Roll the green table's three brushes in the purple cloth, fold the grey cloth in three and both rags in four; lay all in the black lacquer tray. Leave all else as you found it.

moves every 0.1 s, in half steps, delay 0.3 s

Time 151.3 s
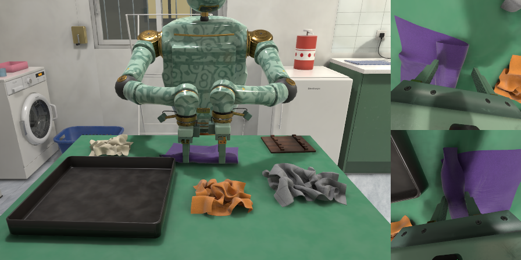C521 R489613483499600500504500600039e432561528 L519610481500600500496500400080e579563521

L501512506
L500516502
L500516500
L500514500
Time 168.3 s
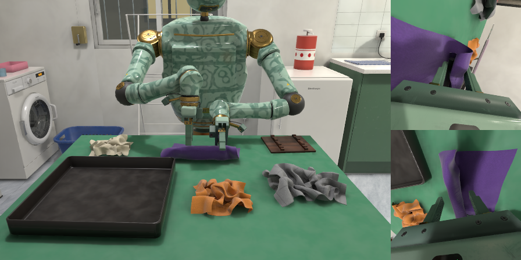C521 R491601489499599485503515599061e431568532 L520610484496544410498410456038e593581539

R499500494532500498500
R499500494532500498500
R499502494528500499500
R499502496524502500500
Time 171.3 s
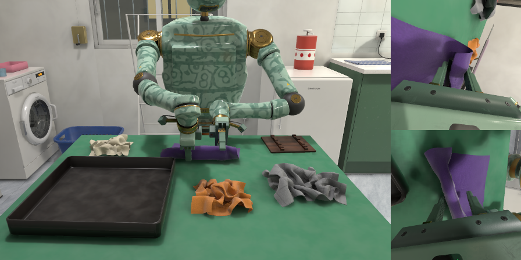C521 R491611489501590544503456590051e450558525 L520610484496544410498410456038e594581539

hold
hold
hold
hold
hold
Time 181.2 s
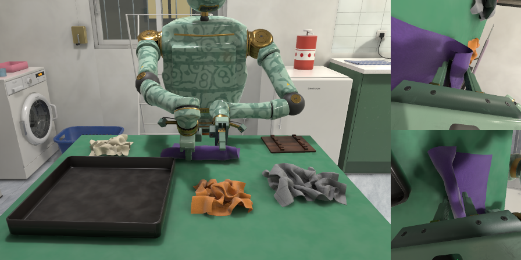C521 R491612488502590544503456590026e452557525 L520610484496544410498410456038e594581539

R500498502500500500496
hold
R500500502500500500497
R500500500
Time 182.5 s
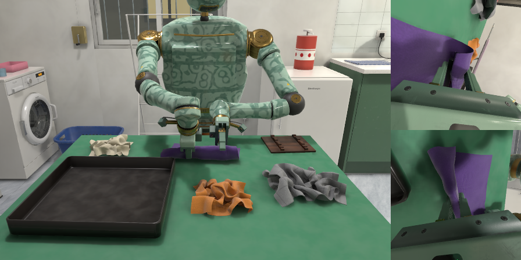C521 R491612488501590544503456590016e452557525 L520610484496544410498410456038e594580539

hold
R500498502
hold
hold
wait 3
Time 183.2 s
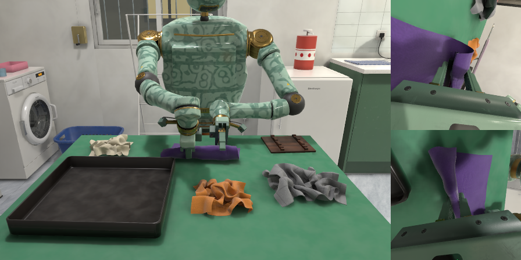C521 R491612488501590544503456590016e452557525 L520610484496544410498410456038e594580539

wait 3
L500496500
L500492500500500500513
L500490498
L498492500500500502504
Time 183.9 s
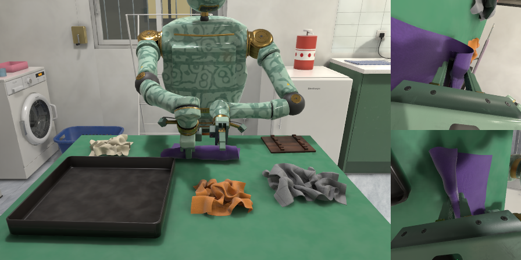C521 R491612488501590544503456590016e452557525 L520610484496544410498410456038e594580539

L499488504
L502486510502498500500
L502484514
L501482520504500499504
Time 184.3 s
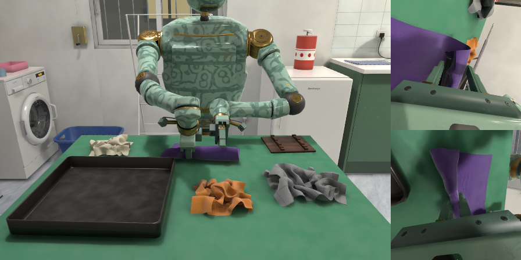C521 R491612488501590544503456590015e452557525 L520608484496544410498410456054e594580539

L503482526504500499500
L501482528504500499500
L501482526506500499500
L501484526508500501500
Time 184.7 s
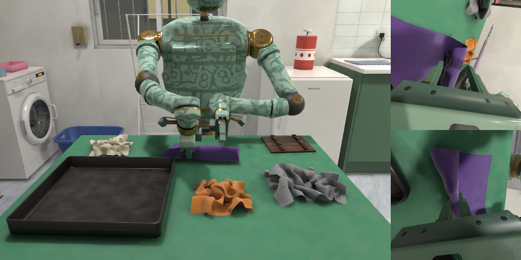C521 R491612488501590544503456590015e452557525 L520605488496546411498411454058e594581540

L503486526512500500500
L507488527516500499503
L509488529520500499500e495510509
L511488529526498499500e490514510
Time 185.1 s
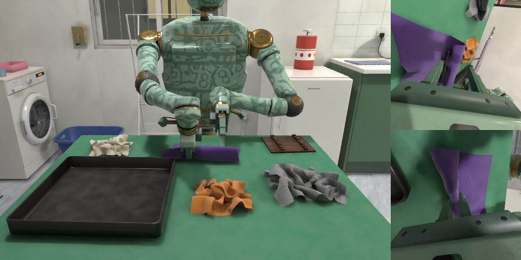C521 R491612488501590544503456590015e452557525 L521601493496551414498414449058e594583542

L511488527528498499500
L511490527528500499500
L510492523524500498500
L509494515518498499500
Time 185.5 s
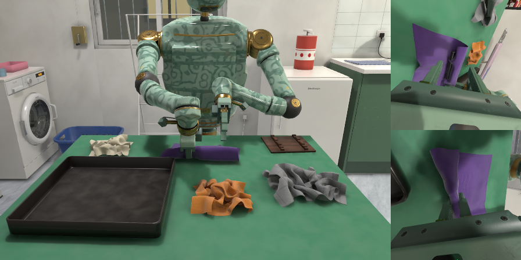C521 R491612488501590544503456590015e452557525 L523598500497565424498424435061e593586545

L503496508
L501498504502500500500
L500500502
hold
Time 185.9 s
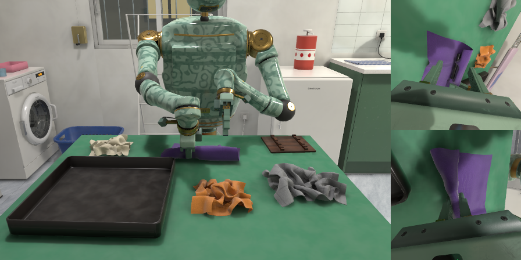C521 R491612488501590544503456590015e452557525 L525597504497576436497436424061e588590549

hold
R500500500494500501500
R500502500488500500500
R500502500484500499500
R500502498482500499500e471526511
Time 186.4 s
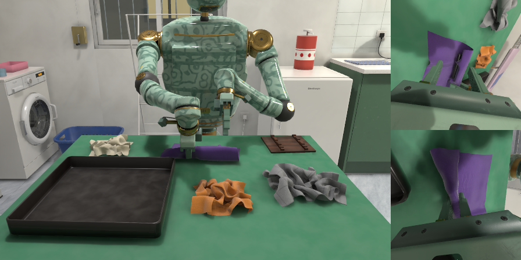C521 R491612488501590544503456590015e452557525 L525597504497577436497436423061e588591549

R500504498478500500500
R500504498476500500500
R500504498474500501500
R502504498472500501500
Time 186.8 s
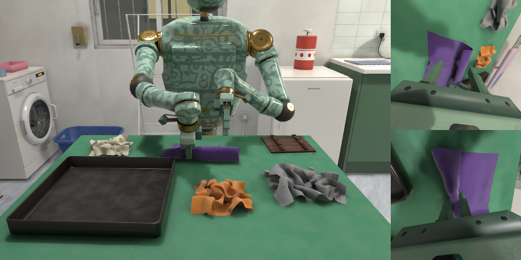C521 R491612488501594533503467594015e446561527 L525597504497577436497436423061e588591549

R502504498474500501500
R500504498474500501500
R500502498474500501500
R500502498474500501500
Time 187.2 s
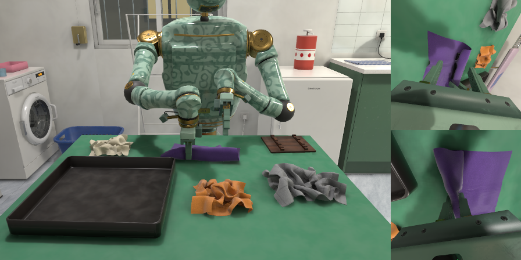C521 R491613487500599513504487599015e439567530 L525597504497577436497436423061e588591549

R499502496474500501500
R500502498476500502500
R502500498474500501500
R500500498474500501500
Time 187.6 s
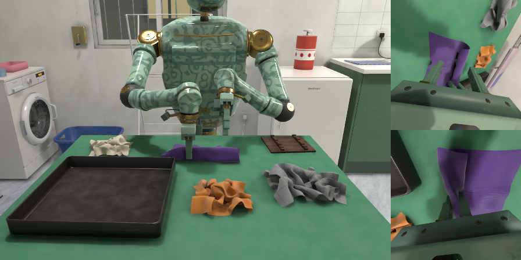C521 R491613486500600493504507600015e434571533 L525597504497577436497436423061e588591549

R500498498472500501500
R500498498472500501500
R500498498472498501500
R502500498474498501500
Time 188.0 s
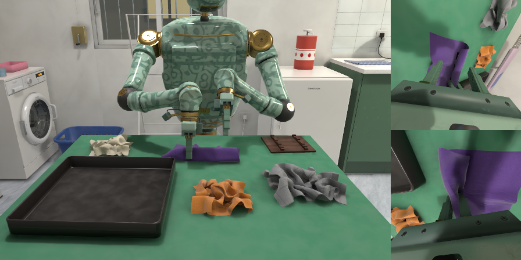C521 R491614486499596473504527596015e430575537 L525597504497577436497436423061e588591549

R500500500476500500500
R500498500476500500500
R500500498478500502500
R500500498482500501500
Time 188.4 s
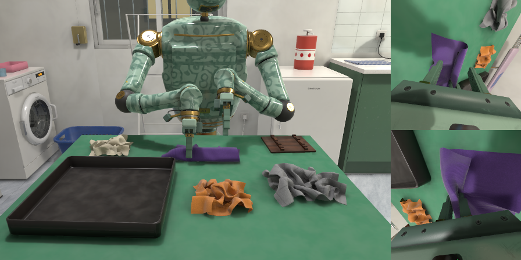C521 R491613485498589454503546589015e427578541 L525597504497577436497436423061e588591549

R500498498486500500500
R500500498488500500500
hold
hold
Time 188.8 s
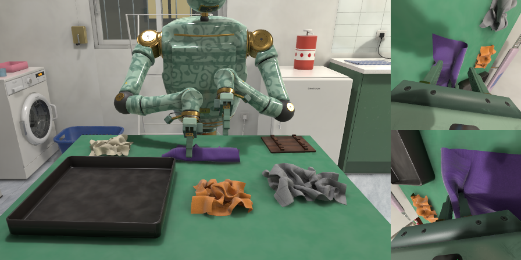C521 R491613485498580440503560580015e425580543 L525597504497577436497436423061e588591549

hold
hold
R500498500498500500508
R500496500496500499513
R500494500496500499500
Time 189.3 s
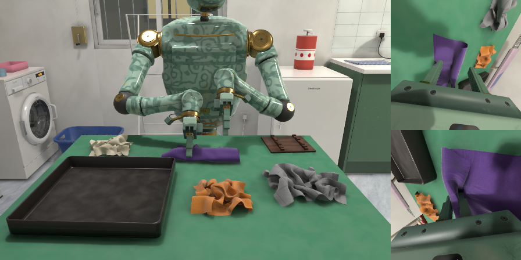C521 R491613485497577436502564577015e425581544 L525597504497577436497436423061e588591549

R501498506496500501500
R501494506494500501500
R501492508492500499503
R500490512490500500500
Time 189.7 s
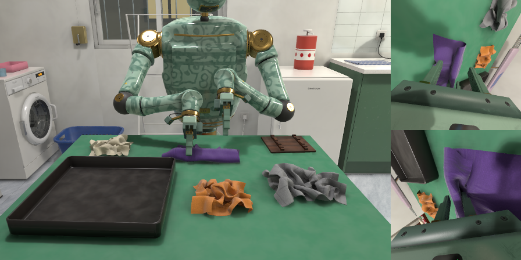C521 R491612485498575434503566575028e424581544 L525597504497577436497436423061e588591549

R500488514488500500500
R501490516490500500500
R501492518494500501504
R502492524
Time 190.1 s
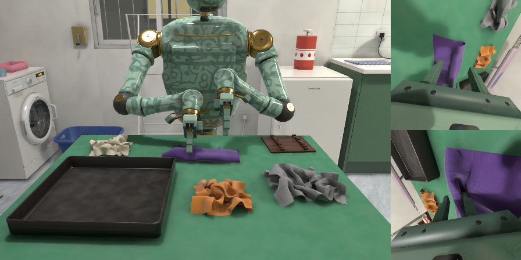C521 R491610486497571430502571571031e424582546 L525597504497577436497436423061e588591549

R503492528498500500500
R502494532
R502494534500500500505
R503494528
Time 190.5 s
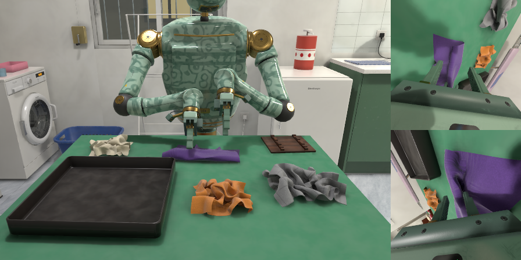C521 R491609491497567426502574567035e423584548 L525597504497577436497436423061e588591549

R501490520502500500503
R500486512508500501500
R501478504516500499504
R502472500526500499500
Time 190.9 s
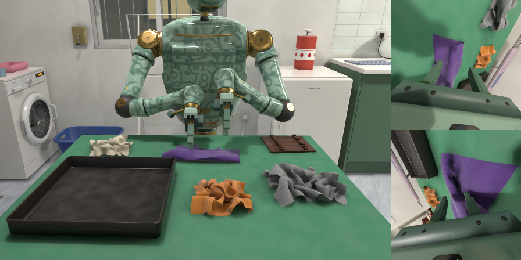C521 R492607497497567426502574567040e424587551 L525597504497577436497436423061e588591549

R502468500533502500503e547506492
R500468500533502500500
R500474500526500499500
R500486500514500500500
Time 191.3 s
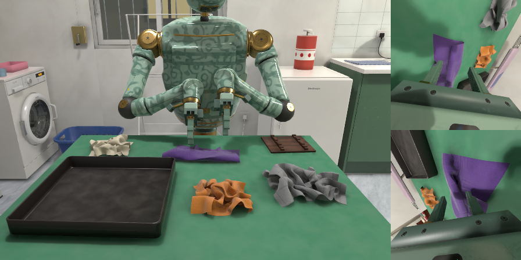C521 R492603499498575434503566575047e428588552 L525597504497577436497436423061e588591549

R500496500
hold
hold
R502500498506498499503e499492492 L499500496508498499500
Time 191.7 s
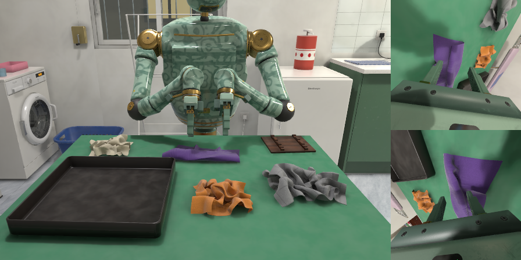C521 R492598499498587450503550587050e437589551 L525597504497577436497436423061e588591549

R501500494510498500506e497484480 L499502492514498500503
R498502490514498502500e491476471 L496504489520500500500e474502492
R498504488520498500500e486466464 L495504485525498502500e476492478
R498502488522498498500e483460460 L493504483529498501500e485476458
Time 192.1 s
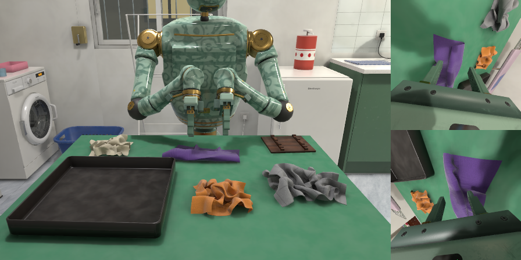C521 R492598498499588453503547588056e437589550 L525597503498579439497439421061e586591549

R496502487524498500505e483456460 L493506481532498498505e496458444
R496504487524498500500e487454462 L495504481532496498500e505446438
R498504486524498500503e490456465 L495504481533496500500e508444442
R498502486524498500500e494458468 L495504483535498500500e505446448
